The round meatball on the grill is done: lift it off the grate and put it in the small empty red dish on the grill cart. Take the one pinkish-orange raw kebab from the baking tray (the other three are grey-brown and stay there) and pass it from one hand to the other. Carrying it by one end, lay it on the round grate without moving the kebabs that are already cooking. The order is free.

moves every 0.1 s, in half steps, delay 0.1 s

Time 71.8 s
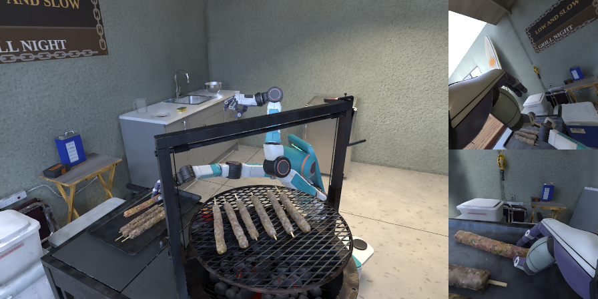C522 R402689556452580464427486567018t516530623i524562623m507564624r491532579l482532570e506678607 L504580566439576522579561507045t515483622i523423623m506422623r491469578l482468571e554636528

R498504501t500509497m499493498 L500500500
Rt502525489i498488497m499484493r500499496l501500498
Rt504536481i497482495m498479490l501499496
Rt502525488i498488496m498484493r500499496l502499496 L501498502
Rt500514494i499494498m500490496r500499496l502499496
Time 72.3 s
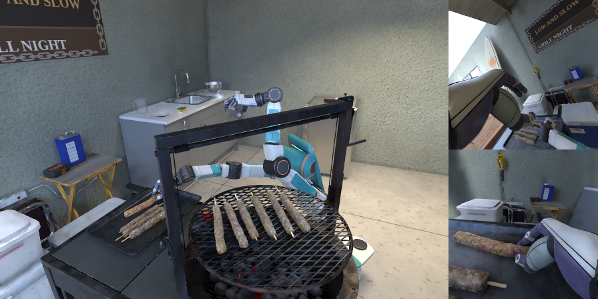C522 R402689556451579464427486567005t517539620i523559622m505559623r491531576l483532568e506678607 L504581566439576523579561507045t515483622i523423623m506422623r491469578l482468571e554636528

R501508497t500512496m503492497r500499496l501499496 L500500500
Rt500511496i499496499m501493498r500499496l501499496
Rt500509497i500497499m500494498r500499496l501499496
Rt500508498i500498500m500495499r500499496
Rt499506498i500498499r500499496l500501499
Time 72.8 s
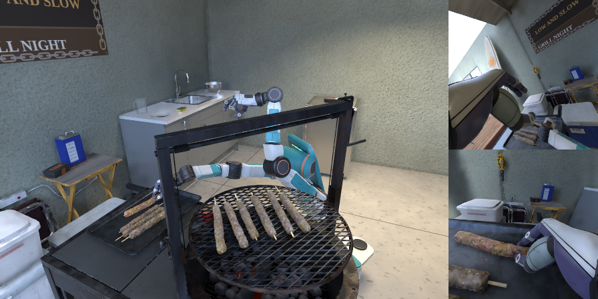C522 R402689556451580464427486567008t516536622i524560622m506558623r492529571l484530560e506678607 L504580566439576523579561507045t515483622i523423623m506422623r491469578l482468571e554636528

R500502500498500501500t499506499m500496499r500500497l499501501
R501494502495498504500t499505499i499498500l499501503
R500482504491498510500m500496499r500501501l500501504
R501466508488496516500t499506498r500501503l500501505
R507450512485494522500t500505498r500501503l500501505
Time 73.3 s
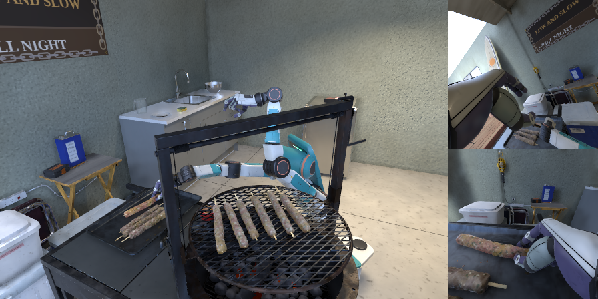C522 R402688556449576461427485567011t515533623i523560622m506559624r492529569l483531561e504679611 L504581566439576523579561507045t515483622i523423623m506422623r491469578l482468571e554636528

R511434519483494525500i500499500m500496498r500501502l500500504
R522424521486492523500r500500502l500500504
R542422517494486516500
R560428513501478508500r500500501
R571440508506474504500l500501502
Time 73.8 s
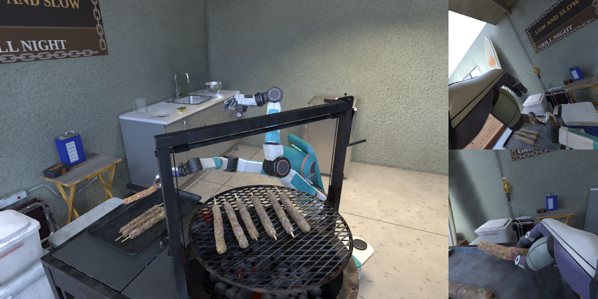C522 R407670560439560449426479563012t515532623i523559622m507559624r492530574l483531566e501677630 L504581566439576523579561507045t515483622i523423623m506422623r491469578l482468571e554636528

R579448505508472499500r500500501l500501502
R583452505511470495500
R586456506509468496500t500505499l500500502
R585462509507466497500 L500500500
R584464513503466497500 L500500500
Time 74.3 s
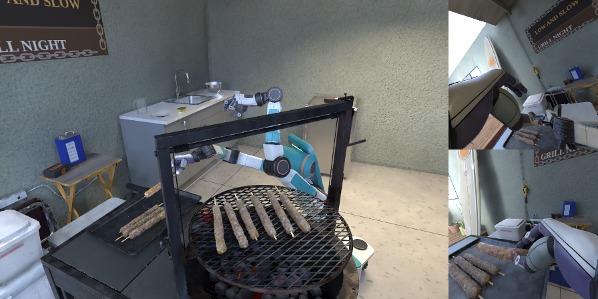C522 R429656562454565439412475540012t515532623i523559622m507559624r492530576l483532568e504672647 L504581566439576523579561507045t515483622i523423623m506422623r491469578l482468571e554636528

R586464517500466496500
R585466520498466496500 L502498499
R587466523495466498500
R586468528493466499500
R584470529492466497500
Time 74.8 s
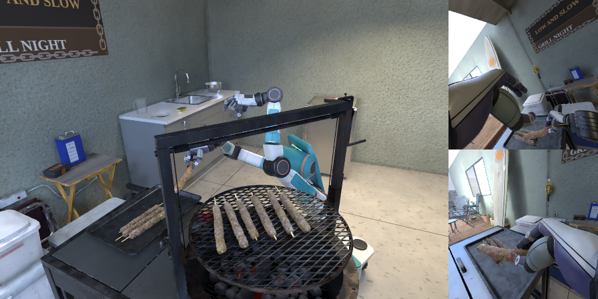C522 R453647566476565428404476511012t515532623i523559622m507559624r492530576l483532568e508672662 L504581566439576523579561507045t515483622i523423623m506422623r491469578l482468571e554636528

R582472528492468497500e519506548
R579474527492468497500
R571474523493472499500
R556480519493476499500
R536486513495484498500
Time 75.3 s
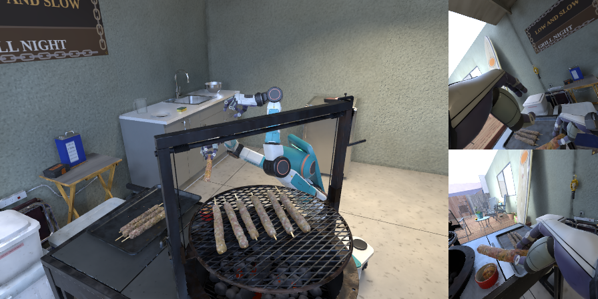C522 R477640573499560420404477484012t515532623i523559622m507559624r492530576l483532568e513675676 L504581566439576523579561507045t515483622i523423623m506422623r491469578l482468571e554636528

R516494506
hold
R500498500
hold
hold
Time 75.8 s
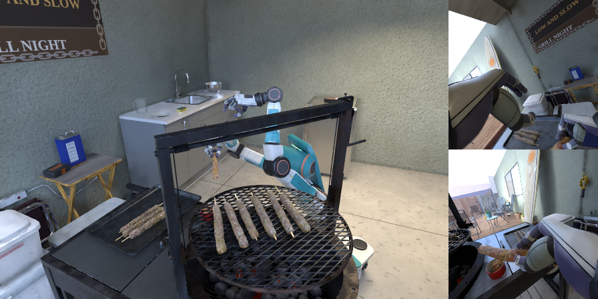C522 R480639575504559419405478479012t515532623i523559622m507559624r492530576l483532568e513675676 L504581566439576523579561507045t515483622i523423623m506422623r491469578l482468571e554636528

hold
hold
hold
hold
R503494501 L503494501
